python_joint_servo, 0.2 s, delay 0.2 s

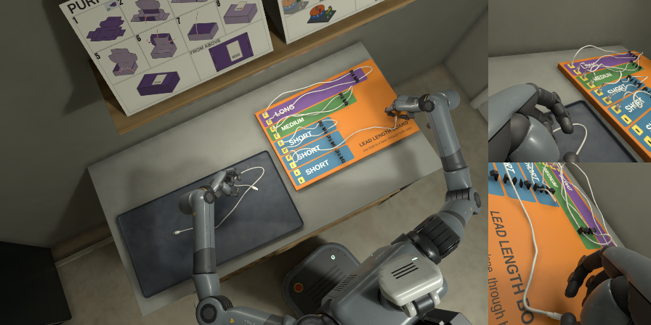R joints -9 49 31 92 74 -80 -44, 431 -590 50, 0 1 -100, 91 41 0, 8, tips 18 29 108, 25 64 109, 6 44 75, -13 40 66. L joints 57 52 -54 80 119 -59 8, 600 77 117, -54 -55 -64, -80 58 18, 11, tips 17 -27 107, 26 -65 109, 6 -44 75, -13 -40 67. Torso joints 649. Base. Camera 286 218 1508, 25 -14 -96, -63 -77 -5
right.servo_j([-0.149, 0.849, 0.545, 1.604, 1.292, -1.403, -0.770])
right.gripper.move(0.008)
right.move_thumb(0.018, 0.029, 0.108)
right.move_index(0.025, 0.064, 0.109)
right.move_middle(0.006, 0.044, 0.075)
right.move_ring(-0.013, 0.040, 0.066)
left.servo_j([0.986, 0.901, -0.944, 1.405, 2.079, -1.035, 0.146])
left.gripper.move(0.011)
left.move_thumb(0.017, -0.027, 0.107)
left.move_index(0.026, -0.065, 0.109)
left.move_middle(0.006, -0.044, 0.075)
left.move_ring(-0.013, -0.040, 0.067)
torso.move(0.649)
base.move(0.000, 0.000, 0.000)

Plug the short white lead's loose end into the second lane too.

right.servo_j([-0.143, 0.838, 0.528, 1.580, 1.283, -1.383, -0.790])
right.move_thumb(0.017, 0.029, 0.109)
left.move_middle(0.006, -0.043, 0.075)
